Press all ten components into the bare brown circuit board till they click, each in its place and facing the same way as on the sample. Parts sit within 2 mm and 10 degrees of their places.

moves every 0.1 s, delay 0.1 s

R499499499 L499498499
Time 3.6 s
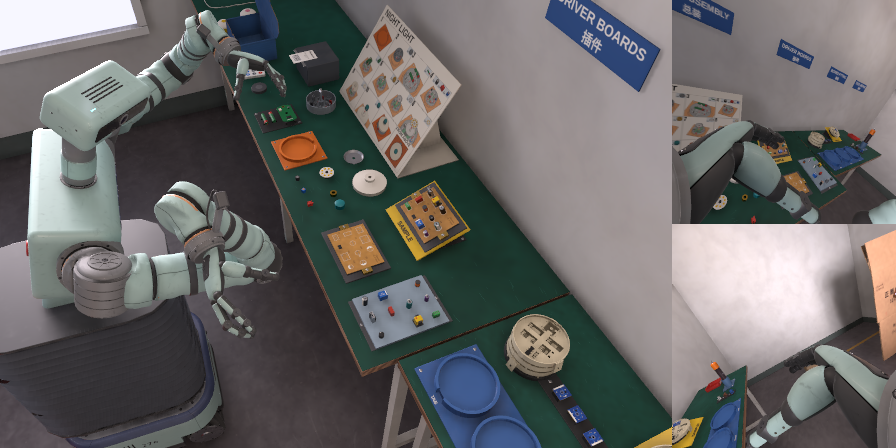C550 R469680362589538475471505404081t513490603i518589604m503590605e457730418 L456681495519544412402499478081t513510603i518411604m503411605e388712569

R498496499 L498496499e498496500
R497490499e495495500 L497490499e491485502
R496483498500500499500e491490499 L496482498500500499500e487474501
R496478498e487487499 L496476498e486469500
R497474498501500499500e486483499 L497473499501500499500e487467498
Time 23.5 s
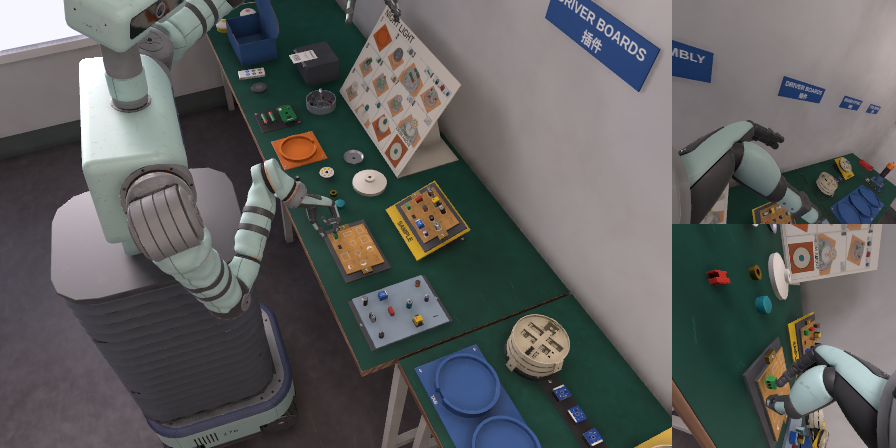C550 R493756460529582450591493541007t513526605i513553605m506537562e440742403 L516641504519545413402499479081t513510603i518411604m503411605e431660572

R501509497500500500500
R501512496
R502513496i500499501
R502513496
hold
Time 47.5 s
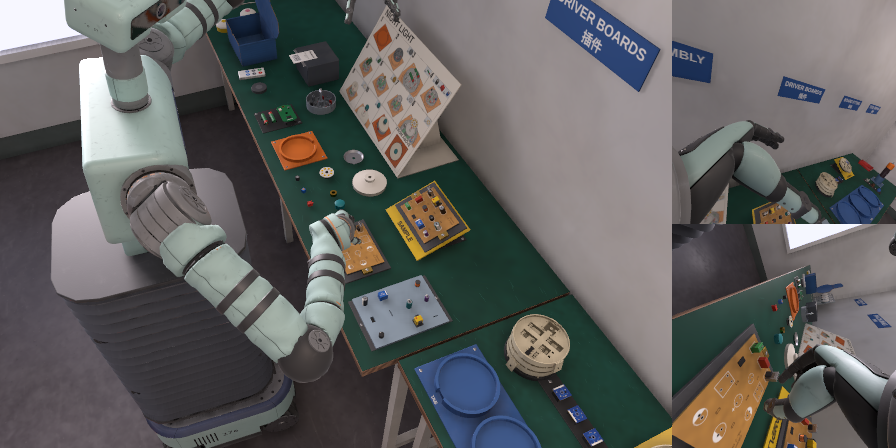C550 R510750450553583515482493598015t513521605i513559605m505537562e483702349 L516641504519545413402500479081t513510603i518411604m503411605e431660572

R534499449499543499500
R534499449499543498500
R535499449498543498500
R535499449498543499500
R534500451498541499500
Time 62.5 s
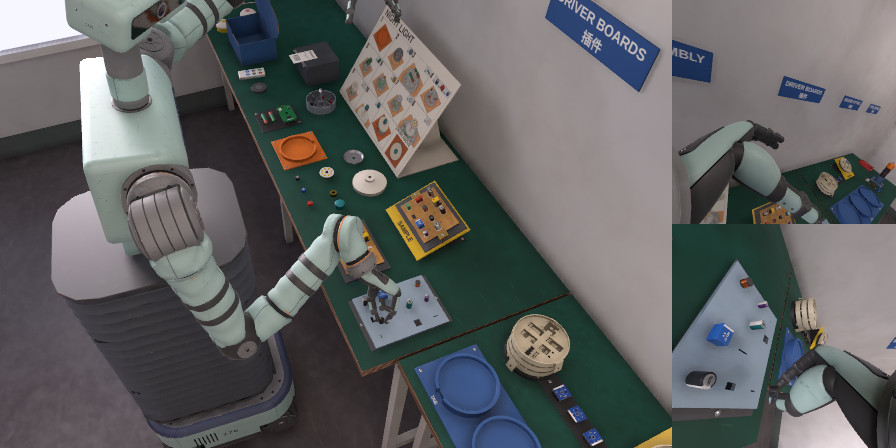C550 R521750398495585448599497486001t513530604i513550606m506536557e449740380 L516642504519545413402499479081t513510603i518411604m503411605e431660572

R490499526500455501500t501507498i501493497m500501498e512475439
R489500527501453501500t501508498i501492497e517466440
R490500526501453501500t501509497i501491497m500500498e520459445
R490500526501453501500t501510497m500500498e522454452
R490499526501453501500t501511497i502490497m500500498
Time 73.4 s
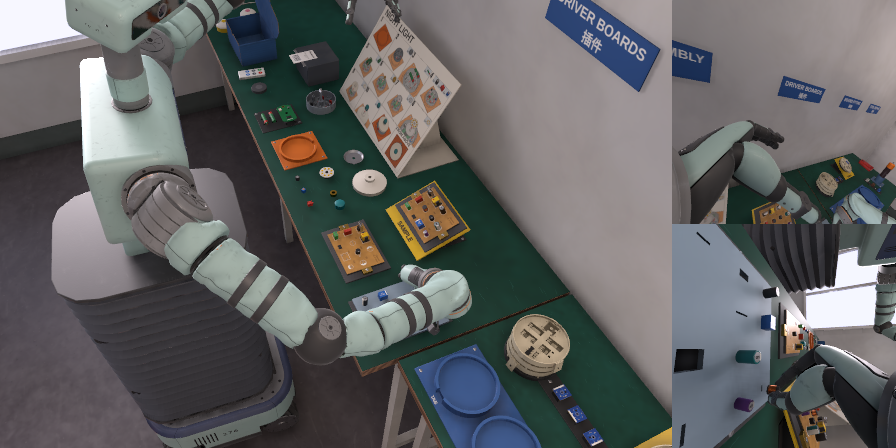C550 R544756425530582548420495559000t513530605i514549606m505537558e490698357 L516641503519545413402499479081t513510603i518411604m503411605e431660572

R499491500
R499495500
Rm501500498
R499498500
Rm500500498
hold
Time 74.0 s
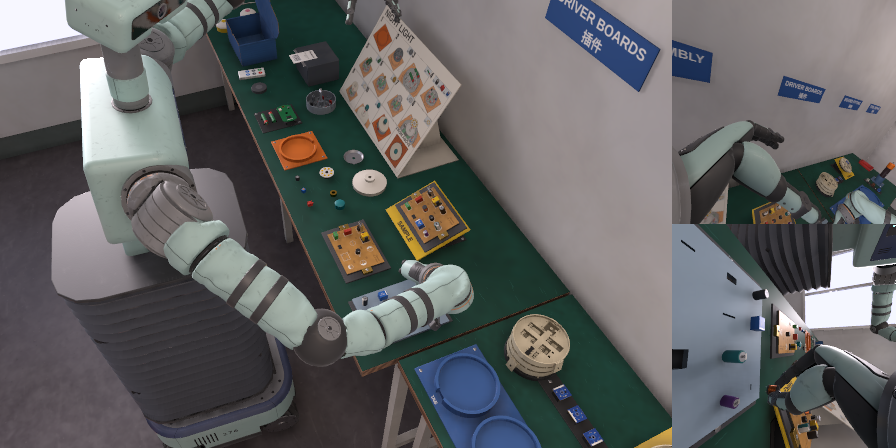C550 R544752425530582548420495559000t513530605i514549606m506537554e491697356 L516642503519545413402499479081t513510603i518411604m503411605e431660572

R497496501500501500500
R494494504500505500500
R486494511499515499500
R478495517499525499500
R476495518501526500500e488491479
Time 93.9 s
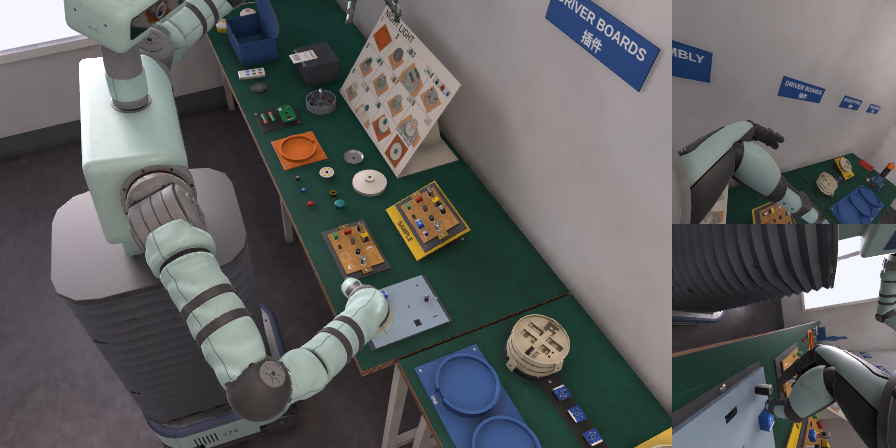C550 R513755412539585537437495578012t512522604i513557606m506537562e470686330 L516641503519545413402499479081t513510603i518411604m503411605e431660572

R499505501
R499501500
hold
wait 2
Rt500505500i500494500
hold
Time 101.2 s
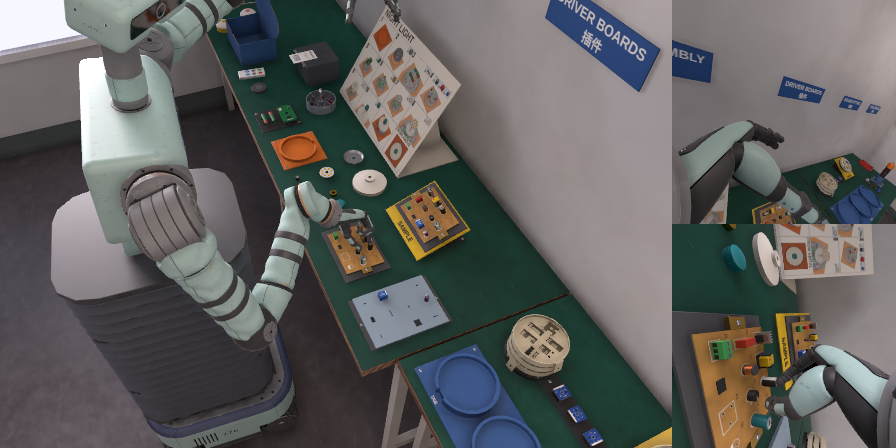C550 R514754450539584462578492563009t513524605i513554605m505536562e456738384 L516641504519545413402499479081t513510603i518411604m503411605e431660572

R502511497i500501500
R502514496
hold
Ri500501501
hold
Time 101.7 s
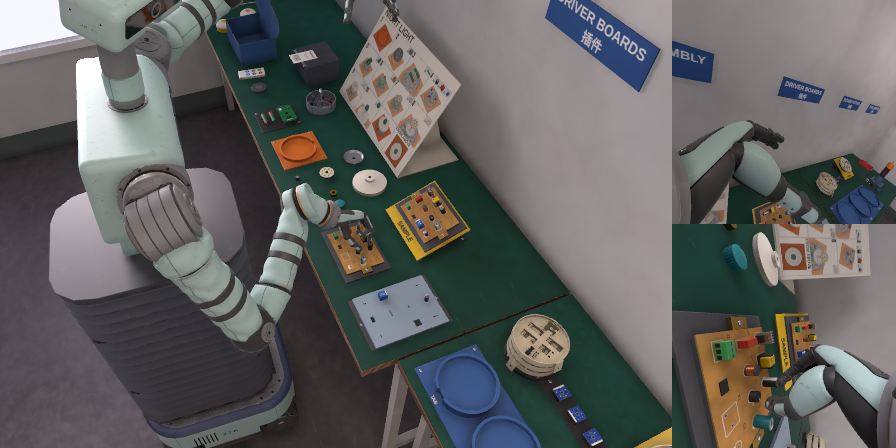C550 R514755450541584463577490562009t513524605i513555604m505536562e457738383 L515641504519545413402500479081t513510603i518411604m503411605e431660572

hold
R501504498t500496500i500505502
R500496499t500495500i500507502
R500491499i500508502
R500488497i500505500
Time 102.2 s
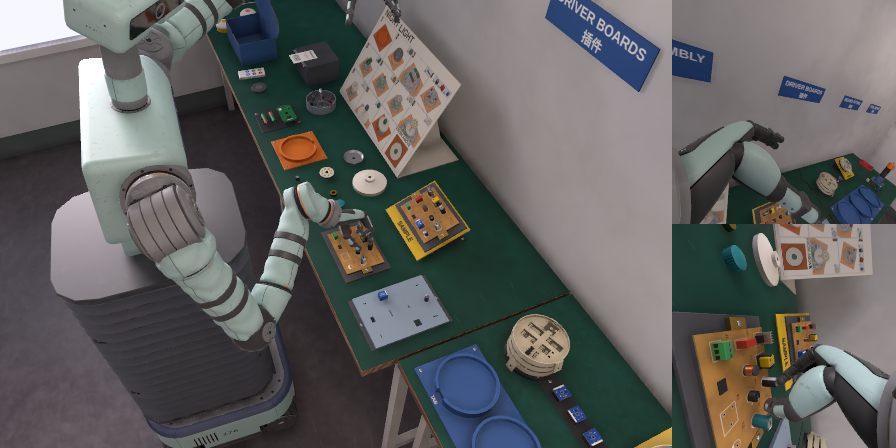C550 R514754450539584463578492563014t513521605i513559606m505536562e456738384 L517642504519545413402499479081t513510603i518411604m503411605e431660572

R501489490500502501500i500500499e501498498
R504491480500505500500i500498499e500498492
R509495467500508500500e497499486
R513498457500510501500e495499481
R515499452499512502500e495498479
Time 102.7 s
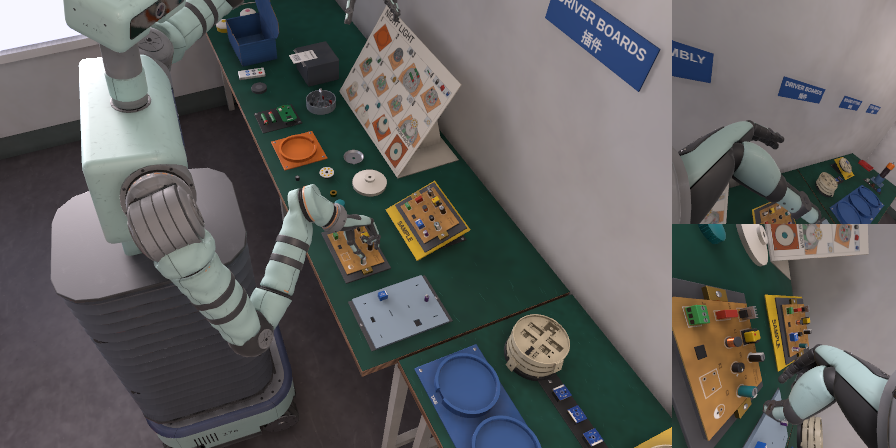C550 R517750439534585459583493555017t513519605i513560606m505536562e455738380 L516641504519545413402499479081t513510603i518411604m503411605e431660572

R514499453499512501500
R511501462499509500500
R508503472500507500500
R504503484500504500500
R501503494
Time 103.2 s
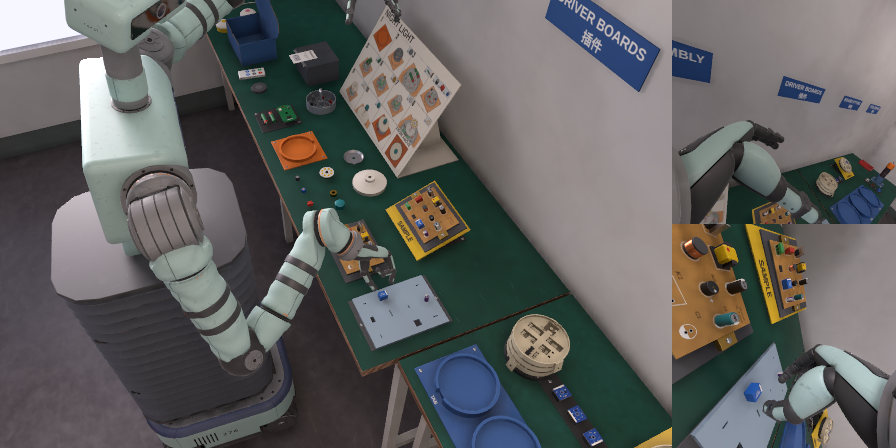C550 R523751418525585454591495540017t513519605i513560606m505536562e452737370 L516641503519545413402499479081t513510603i518411604m503411605e431660572

R500502499
hold
hold
hold
R499504500
R499509500
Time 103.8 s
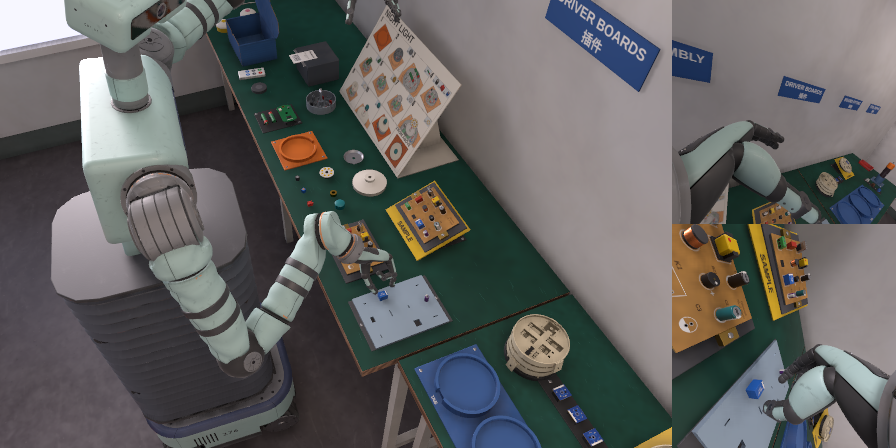C550 R523752418525585454591495540017t513519605i513560606m505536562e452737369 L516641504519545413402499479081t513510603i518411604m503411605e431660572

R499511500
R499512500
R499509500e502498496
R499504500
R499501499
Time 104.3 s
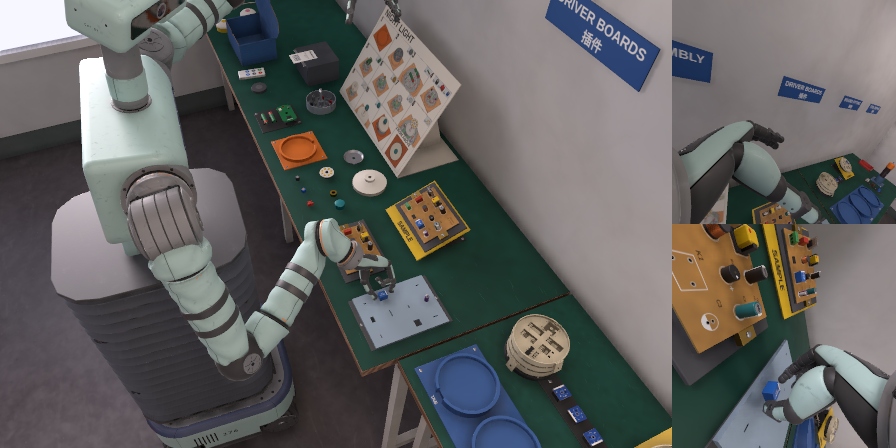C550 R523759418525585454591495540017t513519605i513560606m505536562e451736368 L516641504519545413402499479081t513510603i518411604m503411605e431660572

hold
hold
Rt500503500i500496500
Rt500505500i500494500
hold
Rt500505500i500494500
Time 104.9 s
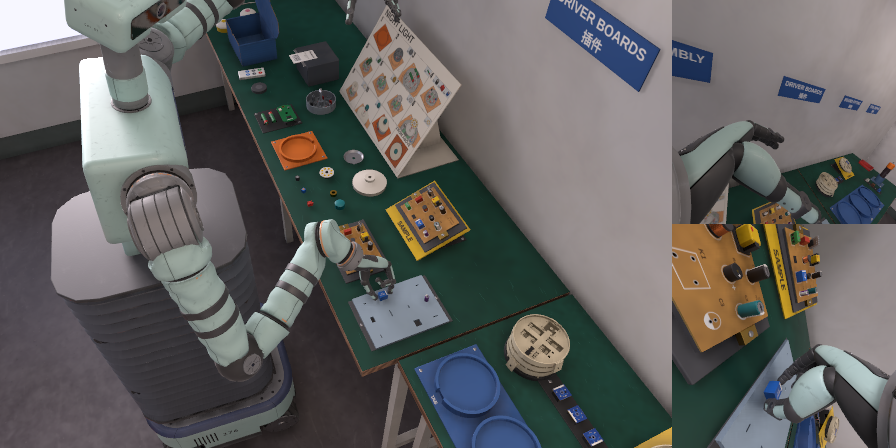C550 R523759418525585454591495540012t513522605i513556606m505536562e451736367 L516641504519545413402499479081t513510603i518411604m503411605e431660572

Rt500504500i500494500
Rt500504500i501494500
Rt500503499i501496499
Rt500507498i501492497m500500498
Rt501511496i502489495m500500497
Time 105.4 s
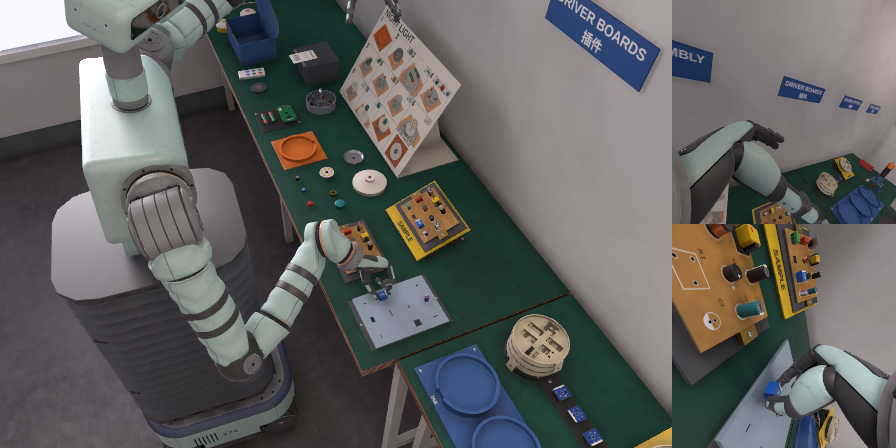C550 R523759418525585454591495540008t513524605i513553606m505536562e451736367 L516642504519545413402499479081t513510603i518411604m503411605e431660572

hold
R499498500t501512497i502488497m500500497
R499494500i501489497m500500497
R499489500
R499484500
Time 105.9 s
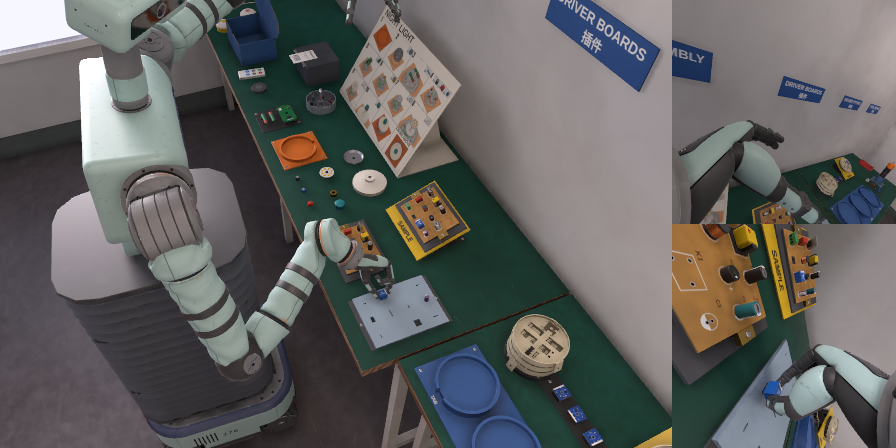C550 R523758418525585454591495540006t513525604i513552606m505536558e451736368 L516641503519545413402499479081t513510603i518411604m503411605e431660572

R499481500500499500500i502488496m500500497
R496483503500494500500
R491487508500486500500
R486492514500475500500m500500498e510485470
R482496519500465500500
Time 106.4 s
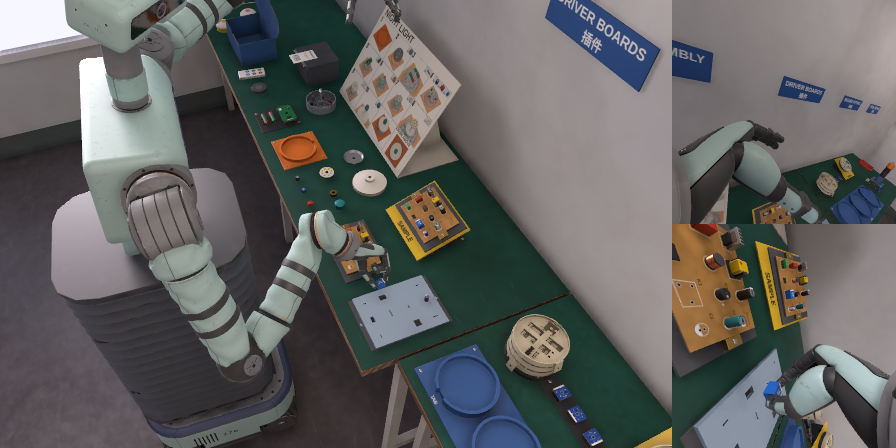C550 R521750421532585458584495554006t513525605i513552606m505537555e452735366 L516642504519545413402499479081t513510603i518411604m503411605e431660572

R479499521500460500500
R478500522500458501500m500501499
R478499523501457501500
R479499523501457501500
R480499523500457501500
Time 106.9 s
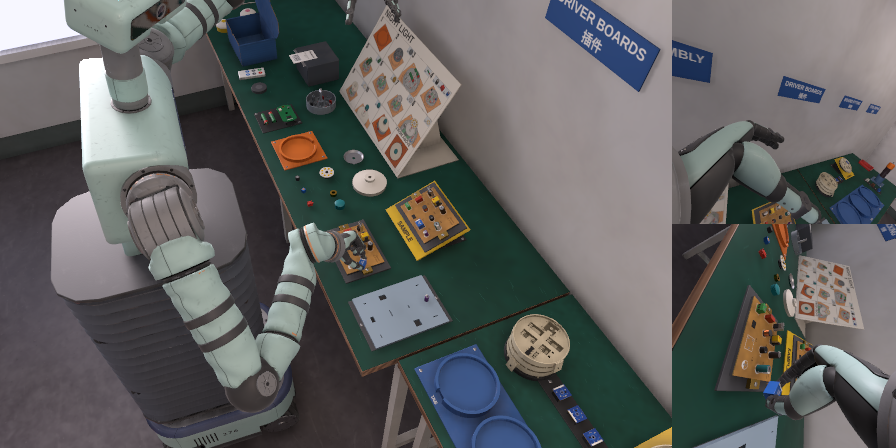C550 R510750434552585491523496597007t513525605i513552606m505537553e462719346 L516641503519545413402499479081t513510603i518411604m503411605e431660572

R481500521500458501500
R485502517501466501500
R490504512501476501500
R494506507501487501500
R498506502501495501500
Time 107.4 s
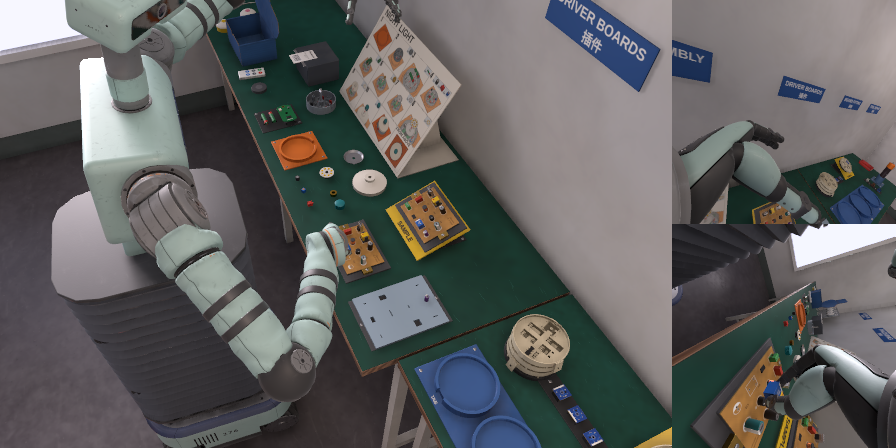C550 R503752444548585522464496593007t513525605i513552606m505538553e478701343 L516642503519545413402499479081t513510603i518411604m503411605e431660572

R499503500
hold
hold
R498504500500498500500
R498508501500497500500
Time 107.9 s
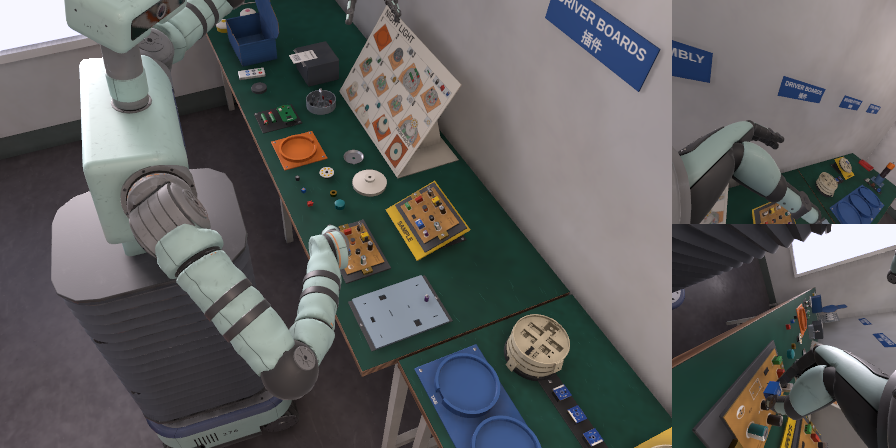C550 R502754445546585524461495592007t513525605i513552606m505538553e479700344 L516641503519545413402499479081t513510603i518411604m503411605e431660572

R499507501
R499505500
R499502499
R499501499
hold
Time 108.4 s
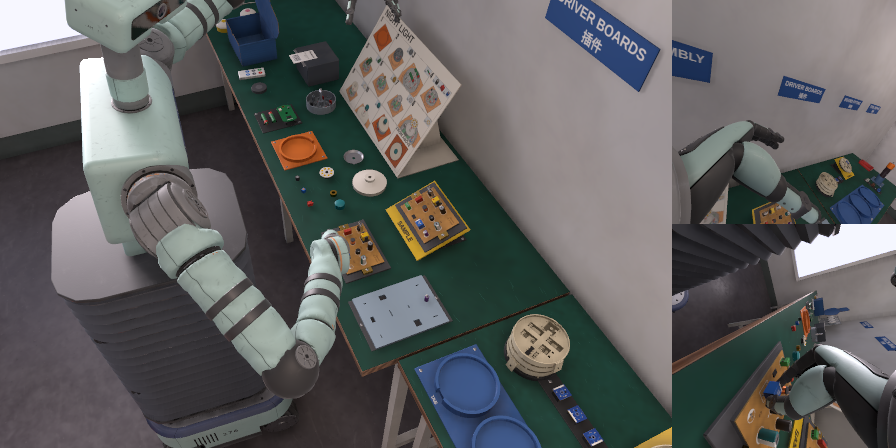C550 R502757445546585525459495591007t513525605i513552606m505538553e479701345 L516641503519545413402499479081t513510603i518411604m503411605e431660572

R499500500
hold
hold
hold
Rt501506499i501494499
Rt500501500i500499500
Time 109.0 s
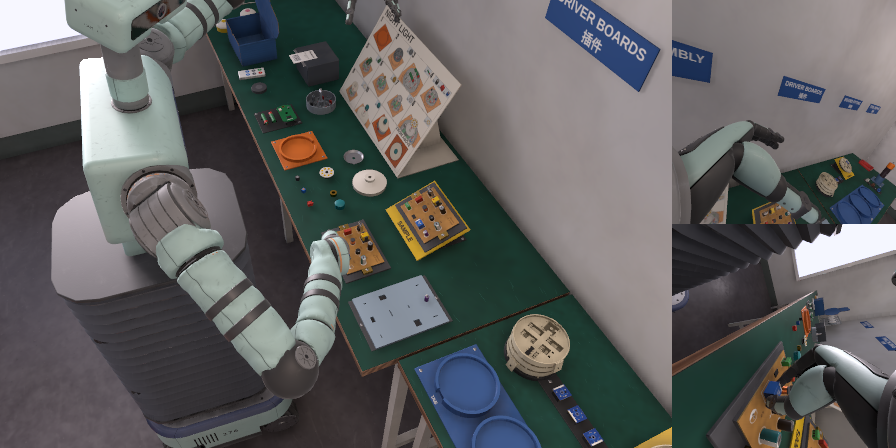C550 R502758445546585525459495591007t513525605i513552606m505538553e479701345 L516642503519545413402499479081t513510603i518411604m503411605e431660572

Rt500499500i500501500
Rt500498500i500501500
Rt500498500i500502500
Rt500497500i500503500
R499498500t500496500i500504500
Rt500498500m500499502
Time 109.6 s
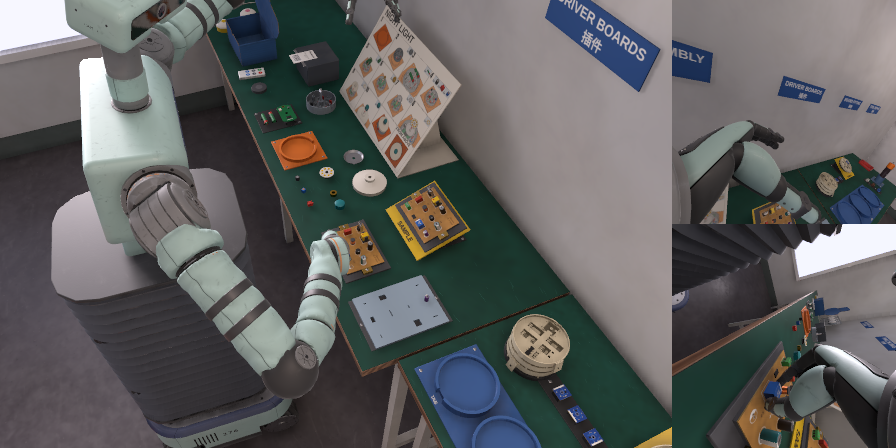C550 R502758445546585525459495591011t512522605i513555606m505538553e479701345 L516642503519545413402499479081t513510603i518411604m503411605e431660572

Rm500500505
Ri500501499m500500505
Rm500500505
Rt500501500m500501503
Rm500500502
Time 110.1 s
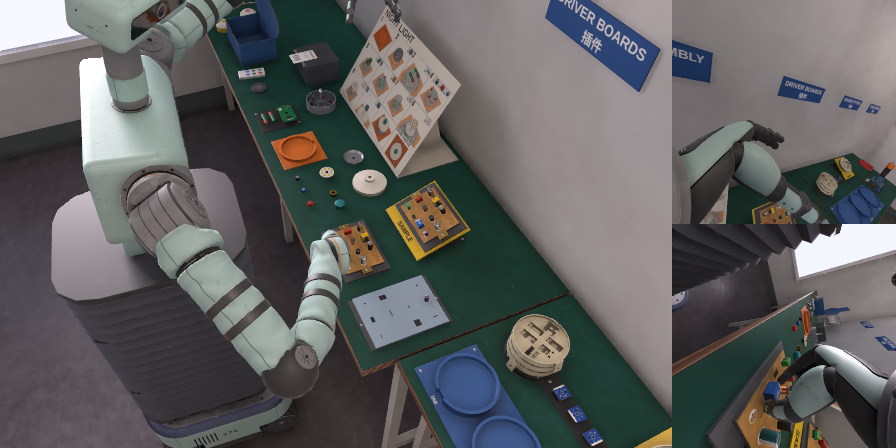C550 R502758445546585525459495591015t512520605i513558605m505537558e479701345 L516642503519545413402499479081t513510603i518411604m503411605e431660572

Rm500500502
R499497500
R499494500m500500502
R500492498
R501492495501499500500
R502494491502499500500
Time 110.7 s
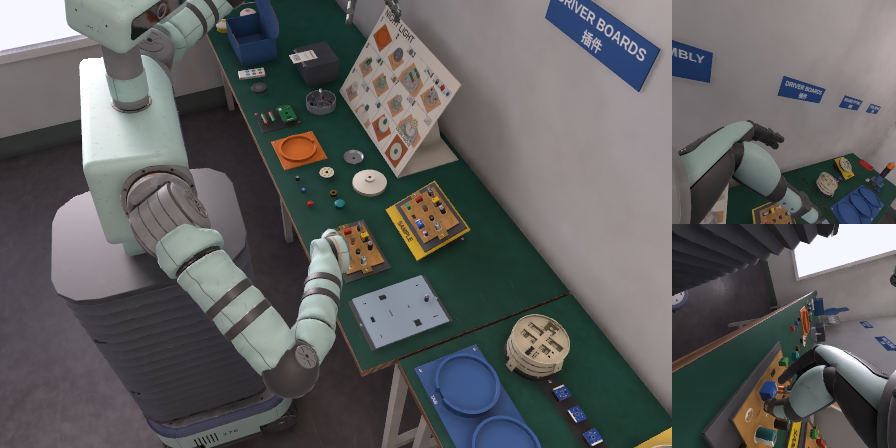C550 R502756445546585525459495591014t512521605i513558605m505537561e479700344 L516642503519545413402499479081t513510603i518411604m503411605e431660572

R503497487502499500500
R502500489
R501503495
R501506500
R501507501
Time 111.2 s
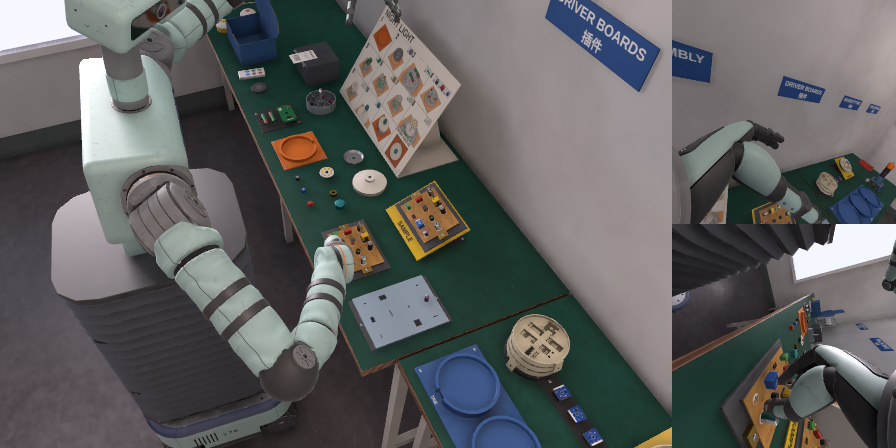C550 R504755440545585528458493590014t512521605i513558605m505537562e479695341 L516641503519545413402499479081t513510603i518411604m503411605e431660572

R501510501i500500501
R502513501
R503513500
Ri500503502
R504513499
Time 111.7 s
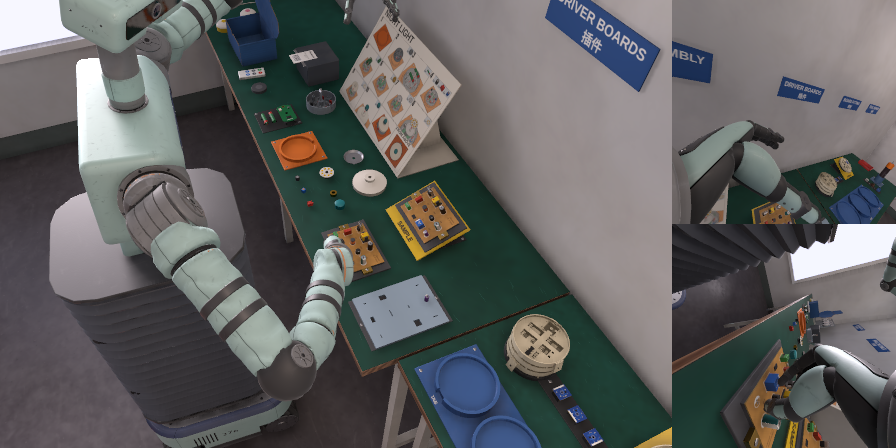C550 R503756441545584530458491590013t512521605i513555604m506537562e480695342 L515641503519545413402500479081t513510603i518411604m503411605e431660572

Ri500504502
hold
R503508499t500502499i500503501
R501499498t501507498i501499500
R500492499497500500500t501511498i501494499m500500497
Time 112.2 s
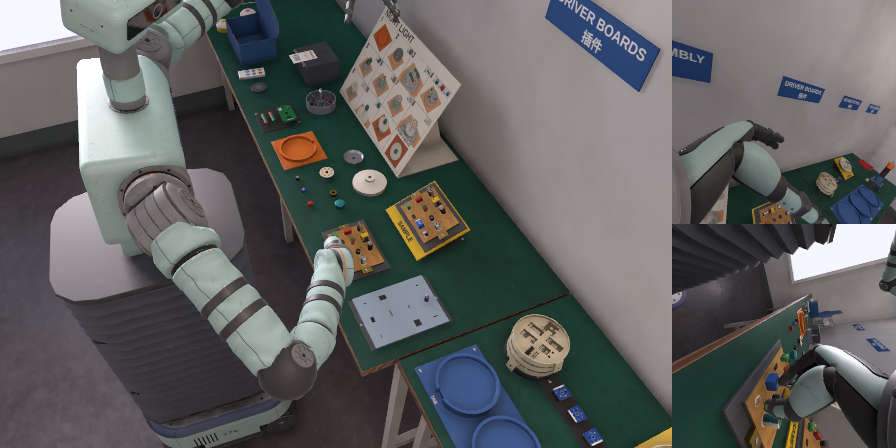C550 R503756440545584530458491590012t513522605i512557605m506537562e480695341 L516642503519545413402499479081t513510603i518411604m503411605e431660572

R500487500t501511498i502490498
R503485496499504500500
R511486492499510499500t499494501i499504501m500499503
R524490486499518499500t499491502m500499503
R537496480500527499500
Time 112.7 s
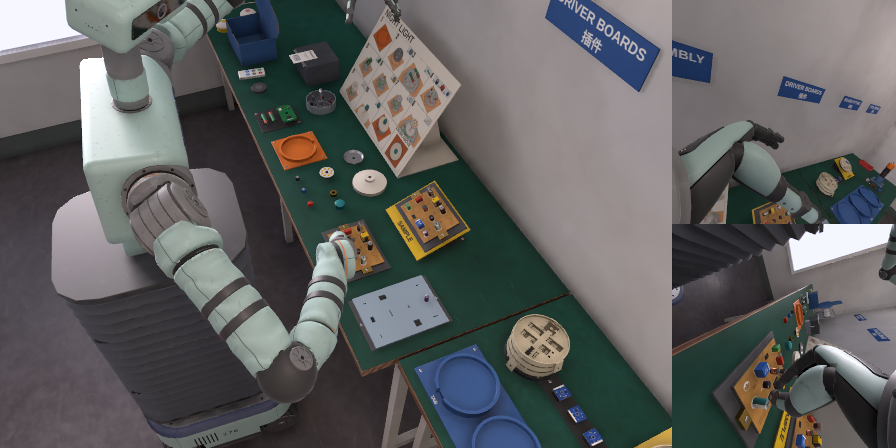C550 R508750438548585522468493594001t513530603i514551604m506536561e479693339 L516641503519545413402500479081t513510603i518411604m503411605e431660572

R546499475500534498500
R550499473499536498500
R550499473498536498500
R550499474498537498500
R544499477499533498500
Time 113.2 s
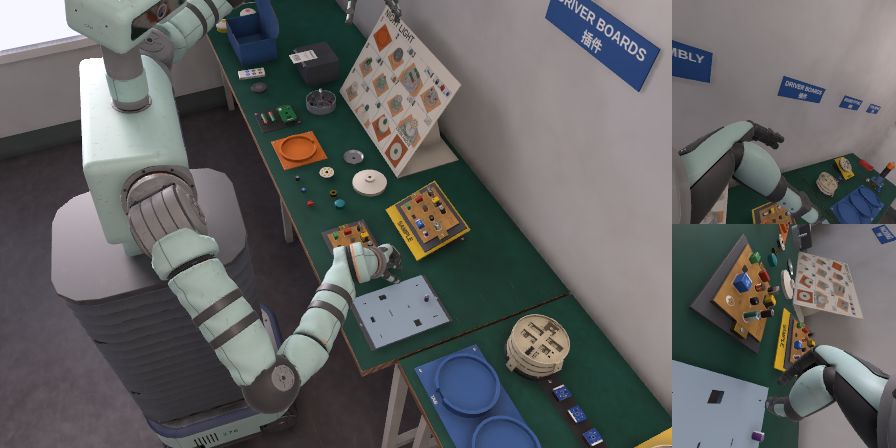C550 R534750423553584488529495595010t513523605i513555605m506536562e471705340 L516641503519545413402499479081t513510603i518411604m503411605e431660572

R534501482499525498500
R521503489499516499500
R509503495499508499500
R502502499
hold
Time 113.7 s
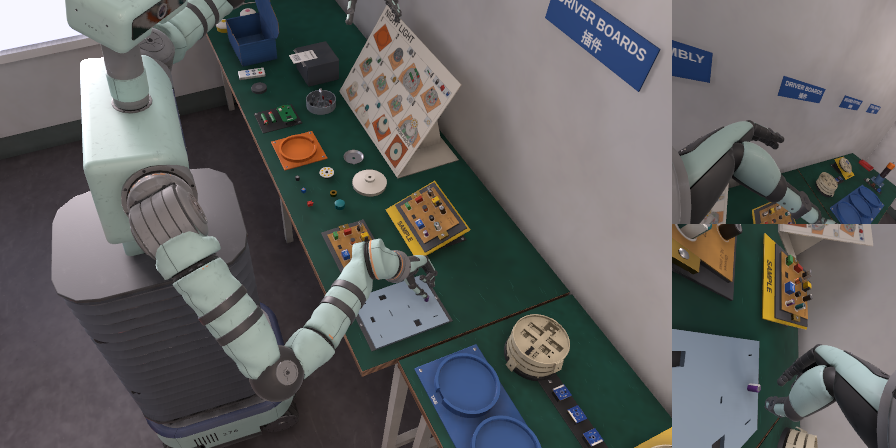C550 R547752415547583470559495581010t513523605i513555605m506536562e472713348 L516641503519545413402499479081t513510603i518411604m503411605e431660572

hold
hold
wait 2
R499504500
R499509500
R499512500
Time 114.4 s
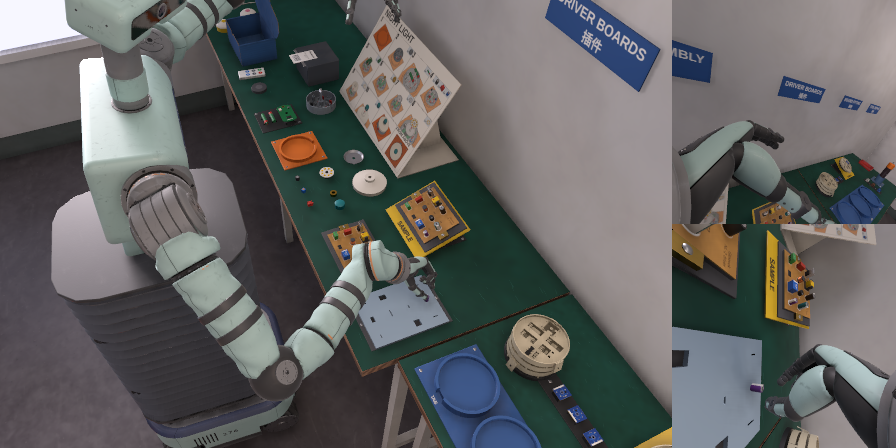C550 R548754415547583470559495581010t513523605i513555605m506536562e472714349 L516641503519545413402499479081t513510603i518411604m503411605e431660572

R499512500
R499508500
R499504500
R499501500
hold
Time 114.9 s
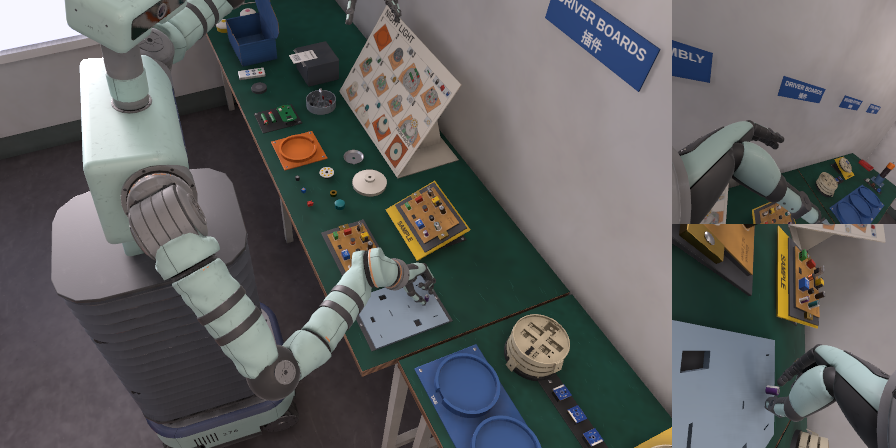C550 R548759416547583470559495581010t513523605i513555605m506536562e470716350 L516641503519545413402499479081t513510603i518411604m503411605e431660572

hold
Rt500506500i500497501
hold
Ri500496500
Rt500505500i501493500
Rt500505500i501493500
Rt500505500
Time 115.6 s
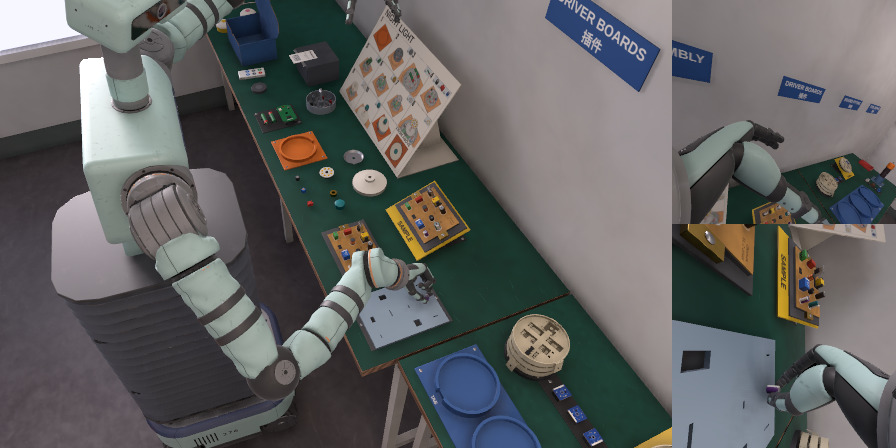C550 R548759416547583470559495581001t513530605i513550606m506536562e470716350 L516641503519545413402499479081t513510603i518411604m503411605e431660572

Rt500503499i500496499
Rt501507497i501493497m500500499
Rt501511495i502489495m500500497
hold
R499496500t501512496i502488496m500500497
